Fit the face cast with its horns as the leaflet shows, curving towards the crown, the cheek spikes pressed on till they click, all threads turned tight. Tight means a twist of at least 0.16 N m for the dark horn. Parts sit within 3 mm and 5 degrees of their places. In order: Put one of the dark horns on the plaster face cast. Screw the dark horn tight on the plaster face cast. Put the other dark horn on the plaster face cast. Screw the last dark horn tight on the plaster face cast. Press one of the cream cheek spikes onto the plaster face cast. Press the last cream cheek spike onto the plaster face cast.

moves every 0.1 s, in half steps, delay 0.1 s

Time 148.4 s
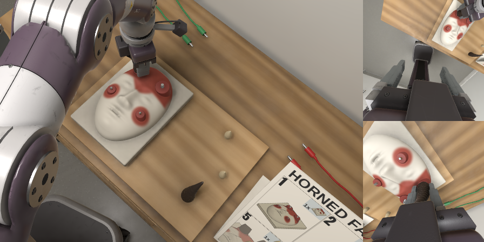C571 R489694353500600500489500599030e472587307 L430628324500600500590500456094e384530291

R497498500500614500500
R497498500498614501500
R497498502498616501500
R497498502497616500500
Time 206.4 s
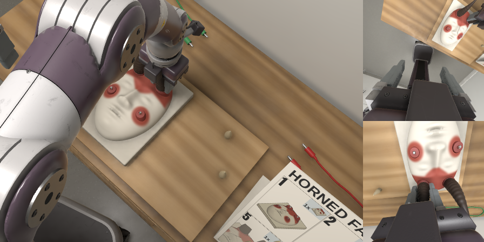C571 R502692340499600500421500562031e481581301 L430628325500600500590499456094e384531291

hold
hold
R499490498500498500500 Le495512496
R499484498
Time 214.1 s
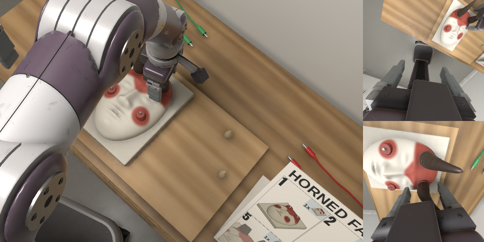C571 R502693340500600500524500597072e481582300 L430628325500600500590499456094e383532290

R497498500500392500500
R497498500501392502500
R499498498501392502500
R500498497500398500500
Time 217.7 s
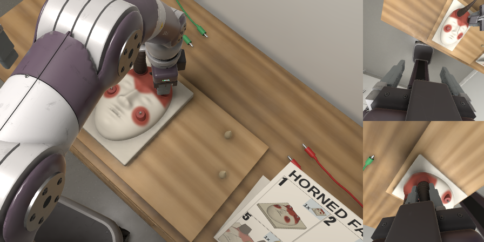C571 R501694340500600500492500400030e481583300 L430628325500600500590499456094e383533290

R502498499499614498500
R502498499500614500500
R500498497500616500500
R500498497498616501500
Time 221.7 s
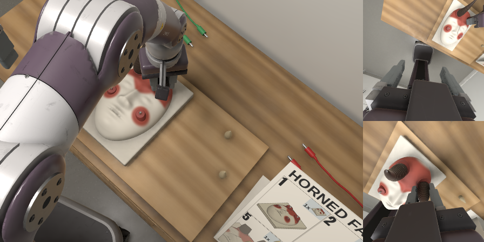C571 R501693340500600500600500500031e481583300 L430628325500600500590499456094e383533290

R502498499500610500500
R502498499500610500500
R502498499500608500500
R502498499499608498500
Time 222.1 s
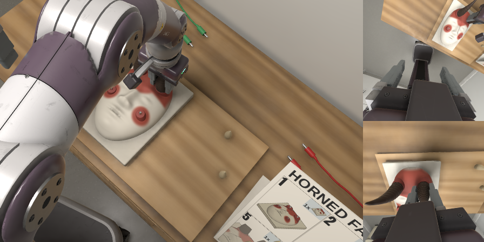C571 R502693340500600500572500430031e481583300 L430628325500600500590499456094e383533290

R502498499499608498500
R502498499500610500500
R502498499500610500500
R502498499500608500500
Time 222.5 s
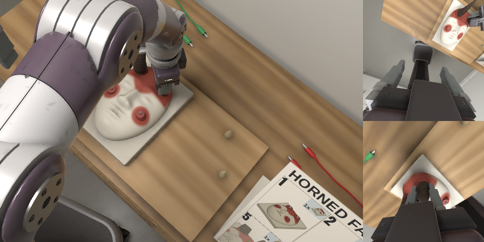C571 R502693340500600500502500400031e481583300 L430628325500600500590499456094e383533290

R502498499499610498500
R502498499497610500500
R500498500498610501500
R500498500500610500500
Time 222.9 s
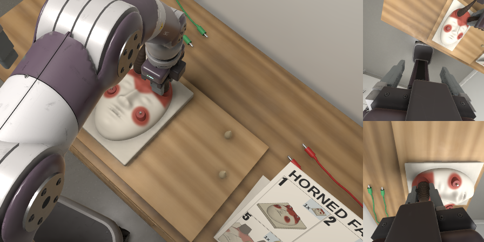C571 R502694340500600500431500427031e481583300 L430628325500600500590499456094e383533290

R500498500500610500500
R500498500500608500500
R502498499500604500500
R502498499500580500500
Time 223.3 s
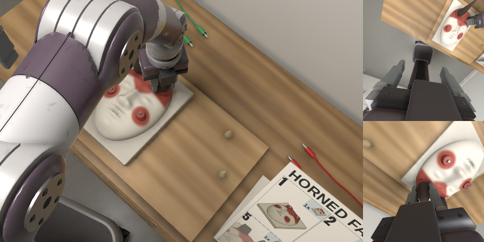C571 R501694340500600500400500496031e481583300 L430628324500600500590499456094e383533290

R502498499500550500540
R500498500500520500540
R500498500500496500537
R498500497500454500500
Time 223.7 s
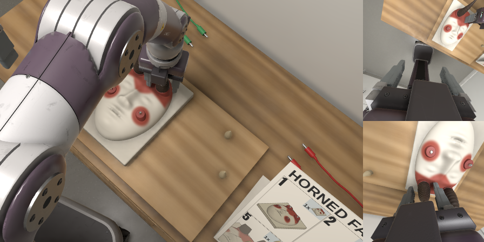C571 R502694341500600500403499526072e481583300 L430628325500600500590499456094e383533290

R498498497500414500500
R498498497502394499500
R499498498502392499500
R499498498500392500500
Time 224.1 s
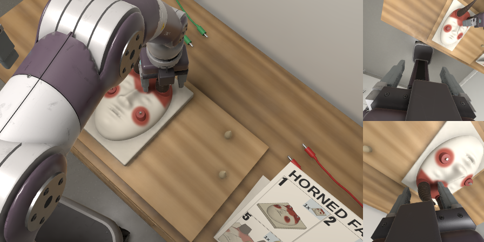C571 R502694340500600500406500467072e481583300 L430628325500600500590499456094e383532290

R499498498500392500500
R499498498501392502500
R499498498501392502500
R499498498500392500500
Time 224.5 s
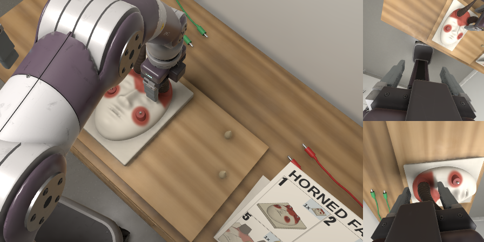C571 R502694340500600500456500410072e481583300 L430628325500600500590499456094e383532290

R499498498502390499500
R499498498502390499500
R499498498500392500500
R497500500500392500500
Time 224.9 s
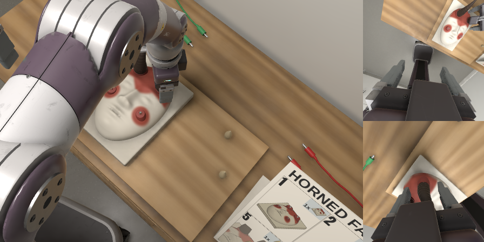C571 R502694340500600500533500406072e481583300 L430628325500600500590499456094e383532290

R497500500500392500500
R499498498500392500500
R499498498500392500500
R499498498502392499500
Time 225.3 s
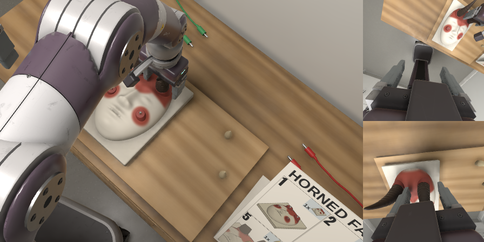C571 R502694340500600500590500456072e481583300 L430628325500600500590499456094e383532290

R499498498502390499500
R499498498500390500500
R499498498500392500500
R499498498500392500500
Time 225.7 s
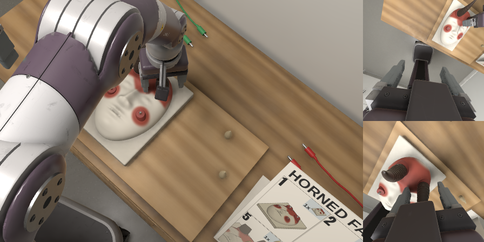C571 R502694340500600500594500533072e481583300 L430628324500600500590499456094e383532290

R499498498500392500500
R499498498502392499500
R499498498503392500500
R499498498500392500500
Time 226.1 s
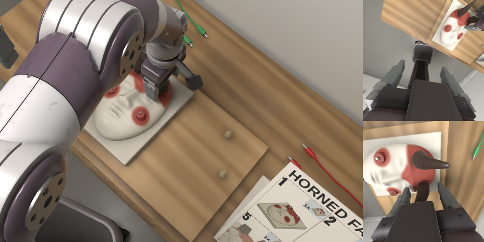C571 R502694340500600500544500590072e481583300 L430628325500600500590499456094e383532290

R499498498500390500500
R499498498502390499500
R499498498503392500500
R499498498500392500500
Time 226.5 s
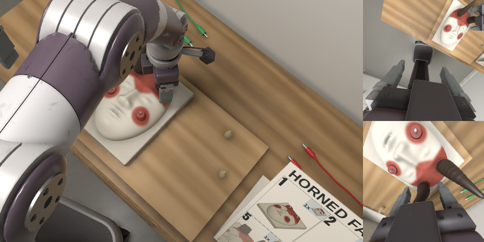C571 R502694340500600500467500594072e481583300 L430628325500600500590499456094e383532290

R499498498500398500500
R497498500500434500500
hold
hold
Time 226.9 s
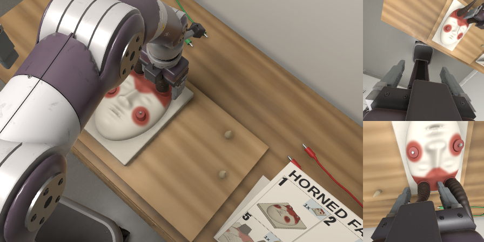C571 R502694341500600500420500560072e481584300 L430628325500600500590499456094e383532290

hold
R498498497502500499460
R498498497502500499460
R499498498500500500460
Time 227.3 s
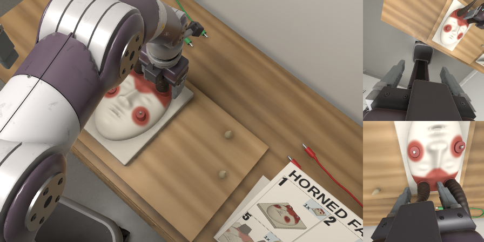C571 R502694340500600500420500560039e481583300 L430628325500600500590499456094e383532290

R500498500500500500468
hold
hold
R502498499500524500500
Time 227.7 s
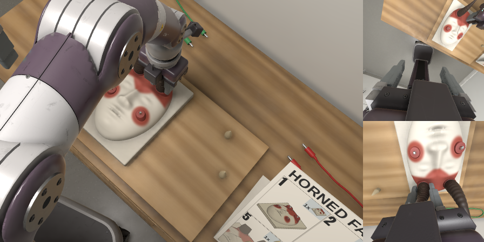C571 R501694340500600500420500560030e481583300 L430628324500600500590499456094e383533290

R500498500500566500500
R500498500500598500500
R500498500500610500500
R500498500500612500500
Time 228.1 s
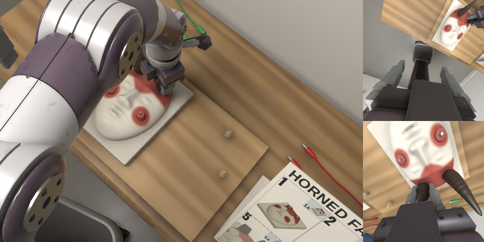C571 R501694340500600500468500595030e481583300 L430628324500600500590499456094e383533290

R500498500500612500500
R500498500500612500500
R502498499500612500500
R502498499500612500500
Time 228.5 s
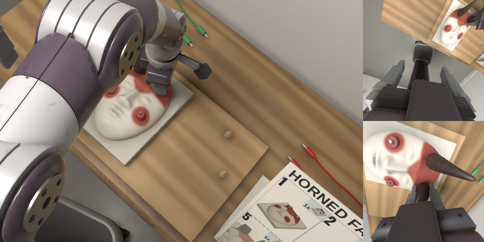C571 R502694340500600501545499589030e481583300 L430628325500600500590499456094e383533290

R500498500498612501500
R500498500498612501500
R500498500500612500500
R500498500500612500500
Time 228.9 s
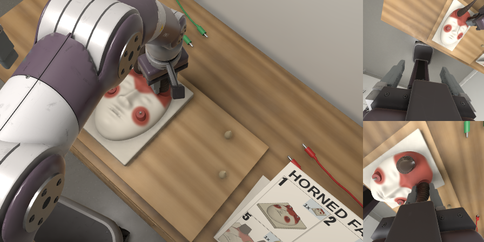C571 R502694340500600501595500530030e481583300 L430628324500600500590499456094e383533290

R502498499500612500500
R502498499500612500500
R502498499500612500500
R500498500500600500500
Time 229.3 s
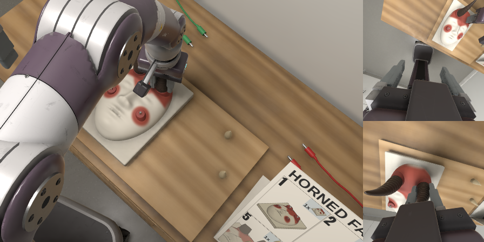C571 R501694340501600500588500452030e481583300 L430628325500600499590499456094e383533290

R500498500501582502500
R502498499501562502500
R502498499500546500500
R502498499500530500500
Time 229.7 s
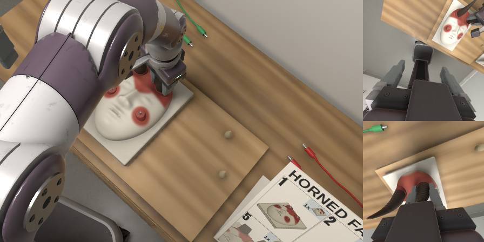C571 R502694340500600500557500418030e481583300 L430628325500600500590499456094e383533290

hold
hold
hold
R499498498500502500532
hold
